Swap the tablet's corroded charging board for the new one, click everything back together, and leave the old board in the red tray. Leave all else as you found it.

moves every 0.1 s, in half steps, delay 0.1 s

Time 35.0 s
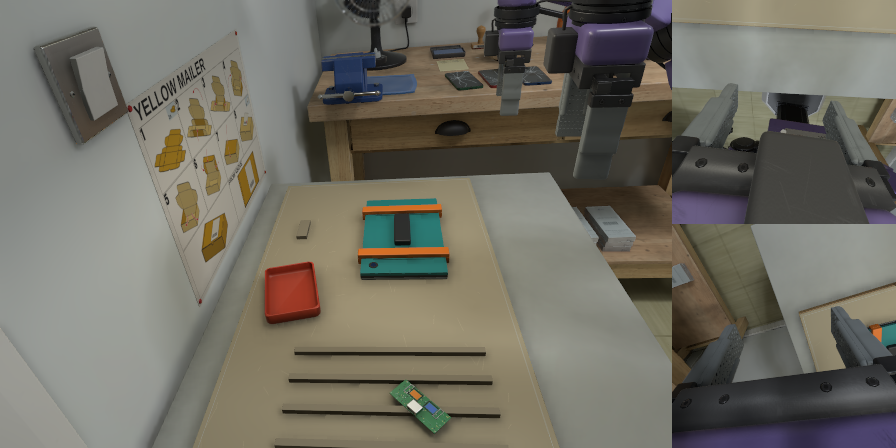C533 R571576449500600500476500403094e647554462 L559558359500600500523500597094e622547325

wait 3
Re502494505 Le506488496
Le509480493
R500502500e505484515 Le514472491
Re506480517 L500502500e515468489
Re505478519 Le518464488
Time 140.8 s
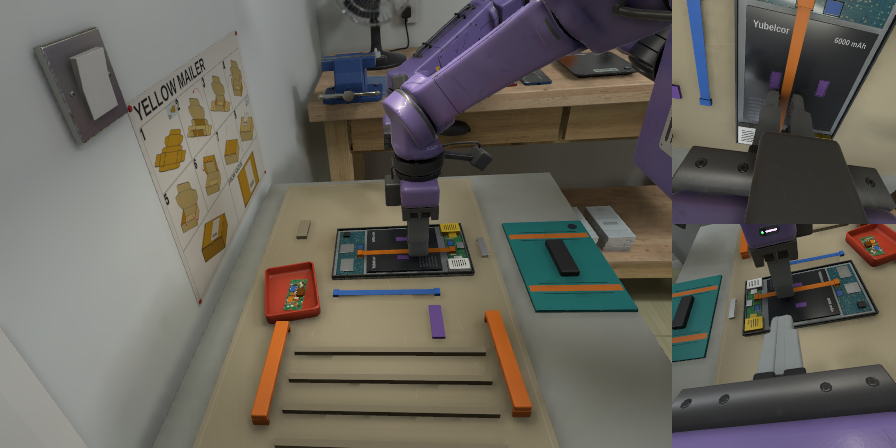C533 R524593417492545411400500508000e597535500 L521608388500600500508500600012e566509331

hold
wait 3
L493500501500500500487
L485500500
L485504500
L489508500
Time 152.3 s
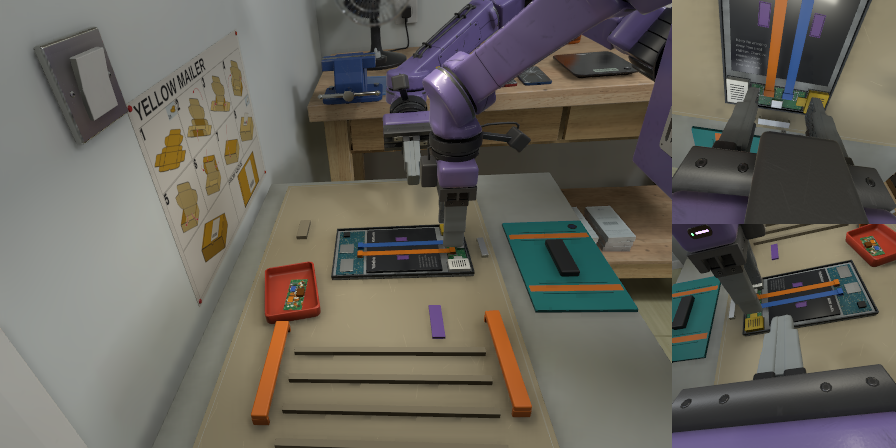C533 R524593417492545411400500508000e597535500 L537604391499600500509500600052e573501332

L546524493
hold
hold
hold
L501500498
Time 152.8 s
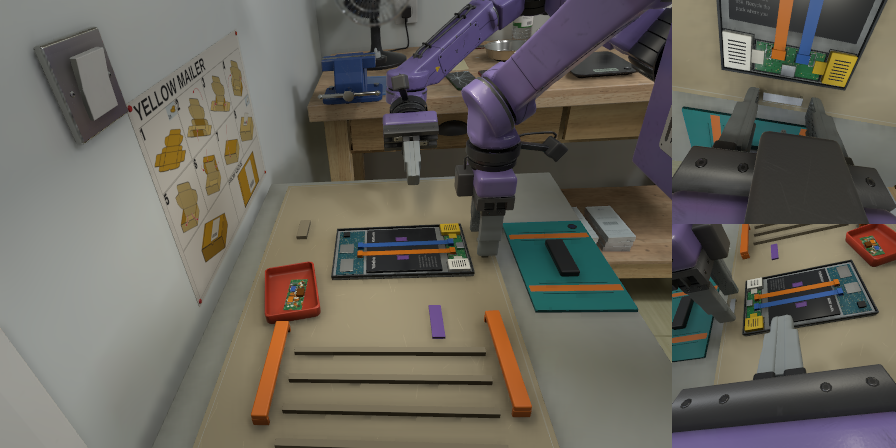C533 R524593417492545411400500508000e597535500 L547608389500600500509500600052e576499331

hold
hold
L498510499
L498518499
L498518499500498500500
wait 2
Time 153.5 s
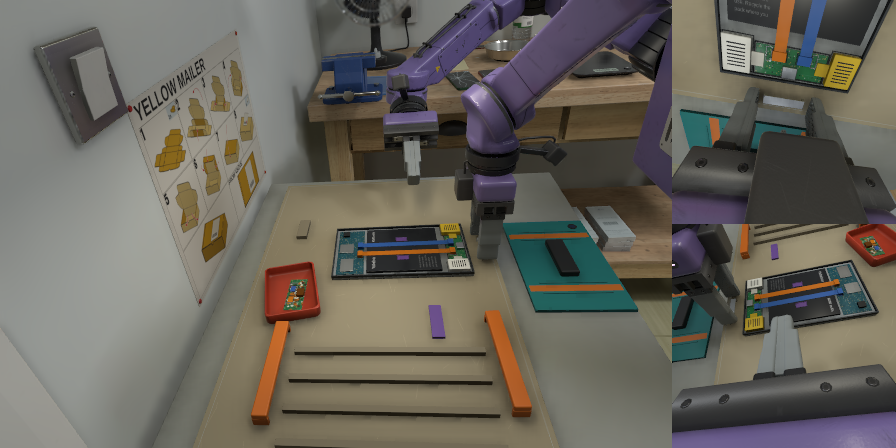C533 R524593417492545411400500508000e597535500 L547609389500600500509500600052e576500332

hold
hold
L500500500500500500460
L500500500500500500460
L500500500500500500490
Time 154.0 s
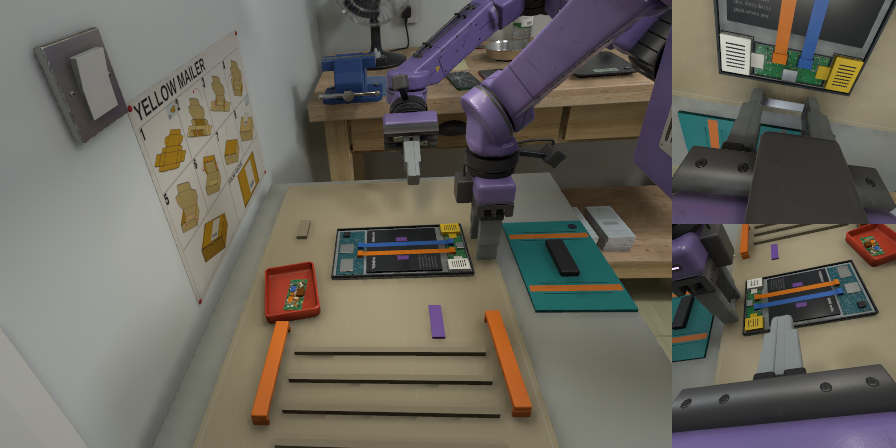C533 R524593417492545411400500508000e597535500 L547610389500600500508500600043e576500332

L500500500500500500490
L496494500500500500490
L487484501
L470474501
L447470503
L436480503
L439494501
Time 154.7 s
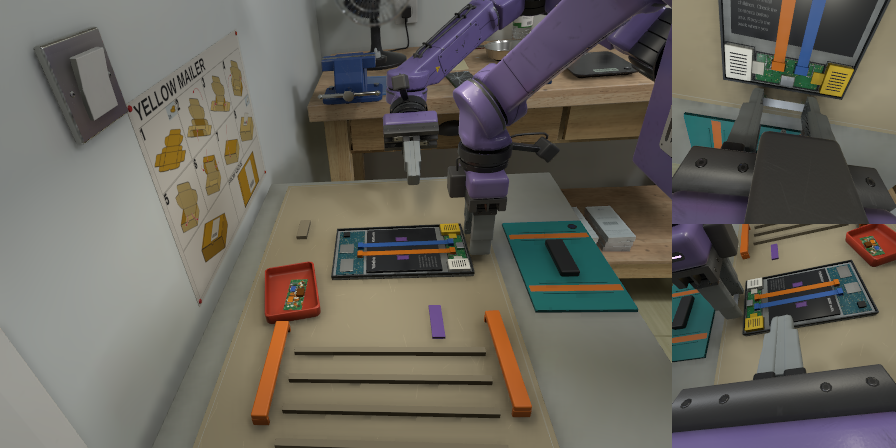C533 R524593417492545411400500508000e597535500 L543607389500600500508500600043e575500331

L456504502
L476506501500500500500
L489504500
hold
hold
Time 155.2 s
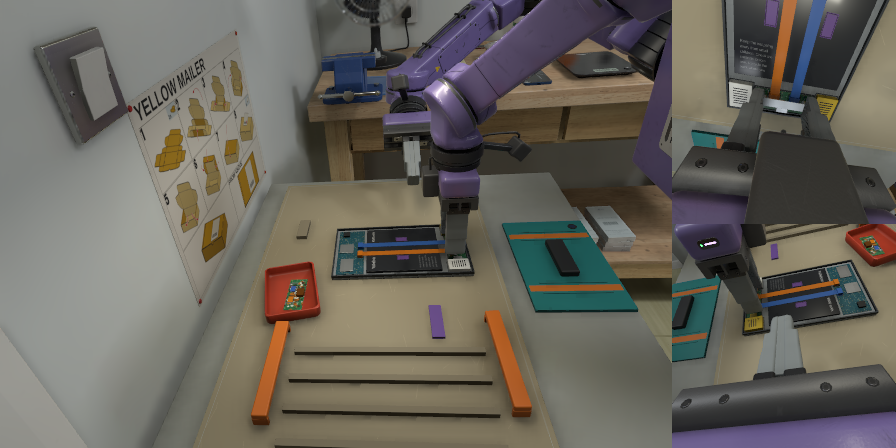C533 R524593417492545411400500508000e597535500 L535607390500600500508500600043e572503332

hold
L500502500
L500504500
L500506500
L500506500
L500506500
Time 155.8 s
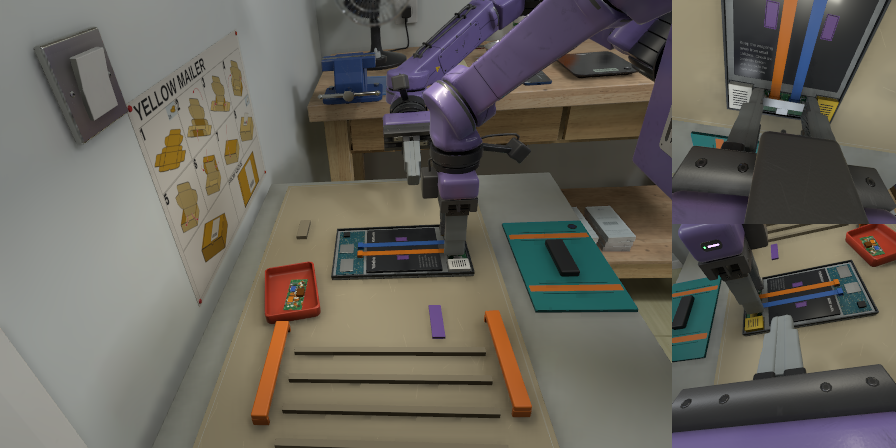C533 R524593417492545411400500508000e597535500 L535607390500600500508500600043e571503332

L500508500
L500512500
L500516500
L500520500
L500524500
